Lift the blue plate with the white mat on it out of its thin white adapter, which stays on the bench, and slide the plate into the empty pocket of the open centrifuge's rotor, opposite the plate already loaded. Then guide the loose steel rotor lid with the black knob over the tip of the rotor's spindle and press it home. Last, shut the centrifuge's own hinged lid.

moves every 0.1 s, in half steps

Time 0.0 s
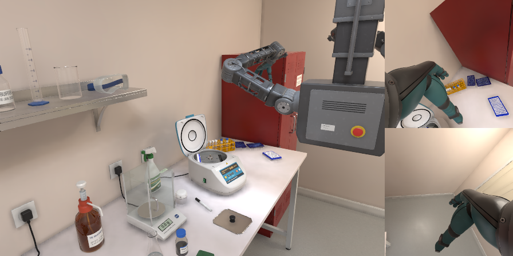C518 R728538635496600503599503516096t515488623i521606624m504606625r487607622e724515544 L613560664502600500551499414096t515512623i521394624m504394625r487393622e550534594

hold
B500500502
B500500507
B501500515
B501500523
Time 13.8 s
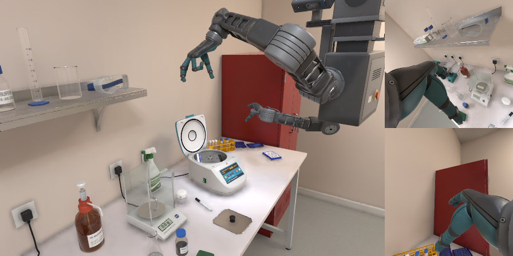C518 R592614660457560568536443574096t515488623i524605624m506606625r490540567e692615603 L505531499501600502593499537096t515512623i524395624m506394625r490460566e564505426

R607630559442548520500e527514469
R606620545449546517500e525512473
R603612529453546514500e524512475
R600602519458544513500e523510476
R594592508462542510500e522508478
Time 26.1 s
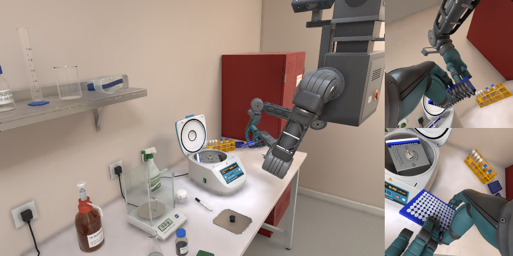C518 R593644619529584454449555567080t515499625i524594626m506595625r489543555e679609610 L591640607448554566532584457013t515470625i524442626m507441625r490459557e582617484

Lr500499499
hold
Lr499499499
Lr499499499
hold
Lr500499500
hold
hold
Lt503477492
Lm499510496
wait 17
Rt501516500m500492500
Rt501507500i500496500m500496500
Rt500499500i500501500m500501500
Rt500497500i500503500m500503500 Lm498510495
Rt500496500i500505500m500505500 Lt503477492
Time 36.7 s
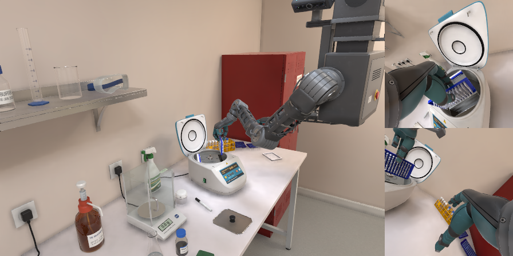C518 R607640647469593521423463552096t515488623i524606624m506606625r490540566e730605609 L539636611500600500600500504013t515470625i524442626m506441625r490457556e580603523

hold
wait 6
L501506498503500499500
L501512494507498500500
L503524488511496502500
L504532486513496501500
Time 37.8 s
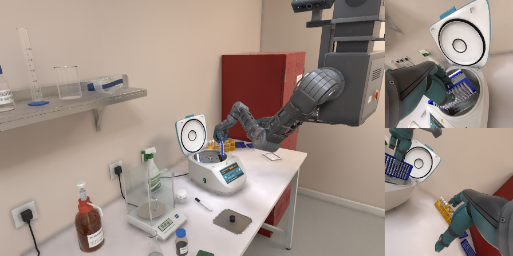C518 R607640647469593521423463552096t515488623i524606624m506606625r490540566e730605609 L540640610499600506600500506013t515470625i524442626m506441625r490457556e580605520

L503534488512498500500
L501530494507498500500
L501522498
L500514500
hold
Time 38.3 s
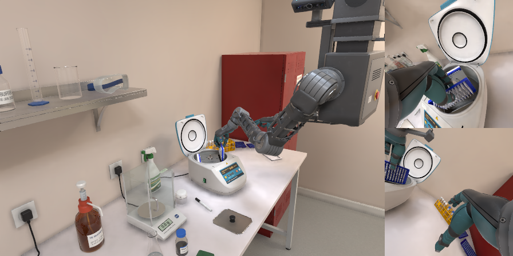C518 R607640647469593521423463552096t515488623i524606624m506606625r490540566e730605609 L540646608499599510600500507013t515470625i524442626m506441625r490457556e582608516

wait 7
Li497514495
hold
Lt503477492
hold
hold
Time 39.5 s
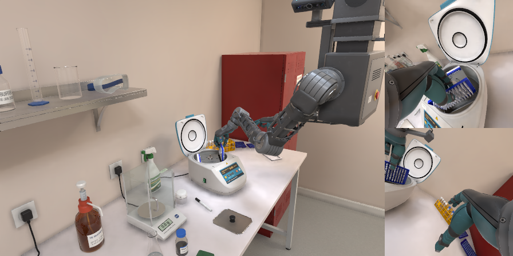C518 R607640647469593521423463552096t515488623i524606624m506606625r490540566e730605609 L540646608499599510600500507013t515470625i523442626m506441625r490457556e582608516

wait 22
Lt502478492
hold
hold
hold
hold
hold
L500504500
L498508499502498501500
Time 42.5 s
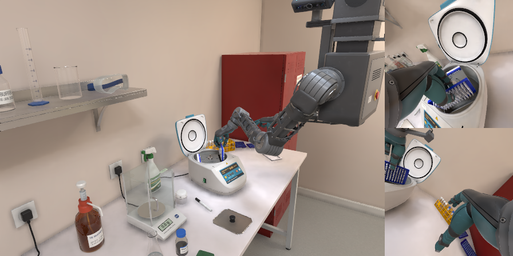C518 R607640647469593521423463552096t515488623i524606624m506606625r490540566e730605609 L540646608499599510600500507013t514470624i523442626m506441625r490457556e582608516

L498512499
L500512500
L500512500
L500510500
L499510497
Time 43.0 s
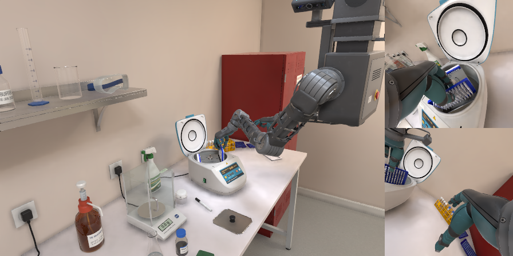C518 R607640647469593521423463552096t515488623i524606624m506606625r490540566e730605609 L540649608499599511600500508013t514470624i523442626m506441625r490457556e583609515

L500510496
L500512496
L499510497
L500510500
L499510502497500501500
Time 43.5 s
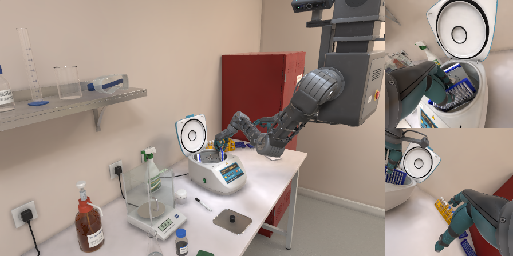C518 R607640647469593521423463552096t515488623i524606624m506606625r490540566e730605609 L540652608499599511600500508013t514470624i523442626m506441625r490457556e583609515

L500510504496500500500
L498508508493500500500t503478493
L499508509493500500500
L500510507493500500500
L500510504494500499500e492488514
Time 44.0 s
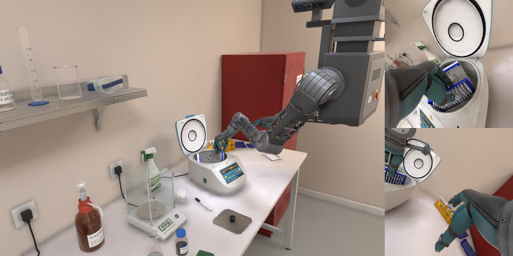C518 R607640647469593521423463552096t515488623i524606624m506606625r490540566e730605609 L540654609499600506600501508013t515470624i523442626m506442625r490457556e583607518

L498510503494500499500t503477492e486486513
L498510503494500499500e486486513
L498510503496500500500e489488512
L501510503496500500500e493492508
L499512502
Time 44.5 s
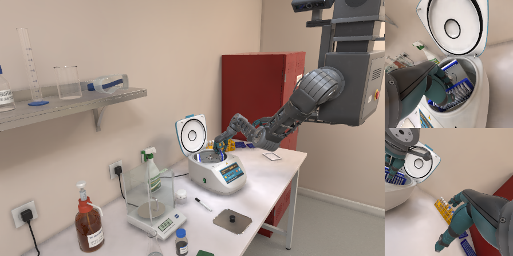C518 R607640647469593521423463552096t515488623i524606624m506606625r490540566e730605609 L539657610499600500600501508013t515470624i523442626m506442625r490457556e581604521

L500512500500500500500
L500512500
L500512500
L500510500
L500512500
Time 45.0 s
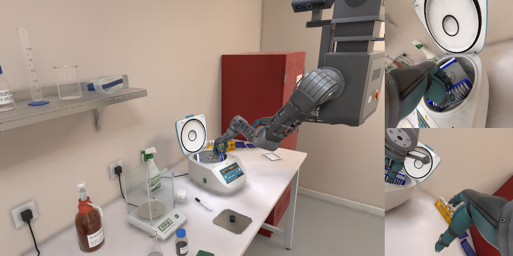C518 R607640647469593521423463552096t515488623i524606624m506606625r490540566e730605609 L539660610499600500600501508013t515470624i523442626m506442625r490457556e581604522

L500512500
L500512500
L500510500
L500512500
L500510500e495496501
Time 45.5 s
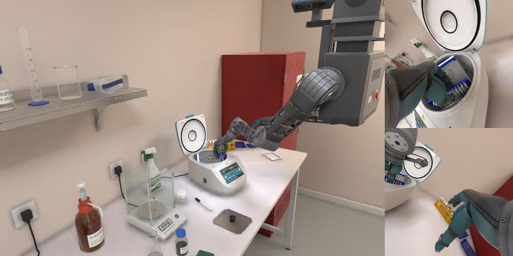C518 R607640647469593521423463552096t515488623i524606624m506606625r490540566e730605609 L539664610499600500600501508013t515470624i523442626m506442625r490457556e582604522

L499506502e491496499
L500504500
hold
hold
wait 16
Lt502485496i499509497m500506498
